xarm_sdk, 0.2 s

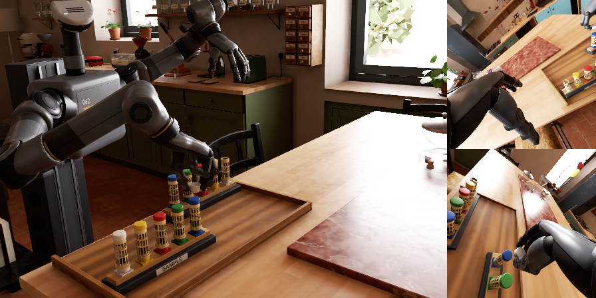R 617 -339 169, 0 0 -100, 72 69 0, 20, tips 16 29 124, 25 66 124, 6 65 125, -13 42 57. L 504 161 334, 0 0 -100, -97 26 0, 96, tips 17 13 122, 29 -106 123, 6 -107 125, -18 -107 121. Camera 1048 -1196 549, -37 88 -30, 93 37 -4
right.set_servo_cartesian([617.4, -338.8, 169.5, 180.0, 0.0, 133.5])
right.set_gripper_position(174)
right.move_thumb(16.5, 29.2, 123.6)
right.move_index(25.3, 66.0, 124.2)
right.move_middle(5.6, 64.7, 124.7)
right.move_ring(-13.4, 41.6, 57.4)
left.set_servo_cartesian([503.7, 160.8, 334.0, 180.0, 0.1, -104.8])
left.set_gripper_position(850)
left.move_thumb(16.9, 12.6, 122.0)
left.move_index(29.1, -106.0, 123.5)
left.move_middle(5.6, -106.9, 124.6)
left.move_ring(-18.0, -107.0, 121.0)

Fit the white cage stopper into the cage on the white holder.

right.set_servo_cartesian([608.4, -288.1, 179.3, 180.0, -0.5, 131.0])
right.set_gripper_position(45)
right.move_thumb(17.5, 36.7, 121.2)
right.move_index(25.3, 62.3, 123.3)
right.move_middle(5.6, 61.5, 123.3)
right.move_ring(-13.4, 42.6, 56.4)
left.set_servo_cartesian([503.8, 160.8, 334.0, 180.0, 0.1, -104.8])
